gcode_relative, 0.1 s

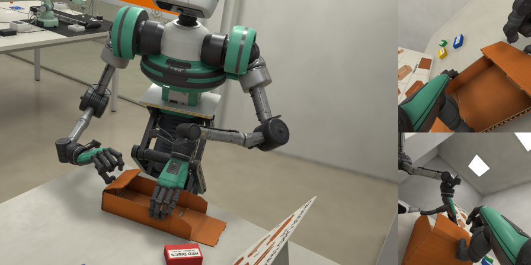R 487 -49 91, 34 81 -48, 18 45 88, 22, tips 16 21 106, 17 73 108, 7 43 74, -10 40 66, -22 40 59. L 497 100 44, -5 1 -100, -99 11 5, 96, tips 14 37 106, 21 -127 109, 4 -128 110, -13 -125 110, -29 -120 89. Base. Camera 1562 338 772, -90 -14 -41, -21 97 14

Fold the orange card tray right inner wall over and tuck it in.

T1 G91 G1 X1.4 Y3.9 Z-2.8 A-2.2 B0.9 C-0.1 S21.3
